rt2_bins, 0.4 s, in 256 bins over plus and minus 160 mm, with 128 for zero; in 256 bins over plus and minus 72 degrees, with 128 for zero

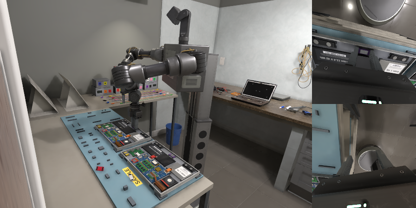R 389 -341 97, 0 0 -100, -68 -73 0, 70. L 360 46 41, 1 0 -100, -42 91 0, 33. Base. Camera 475 1141 570, -21 -92 -32, -98 21 5

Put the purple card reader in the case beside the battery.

0 128 128 128 128 128 128 94 128 128 126 129 128 128 144 128 128 128
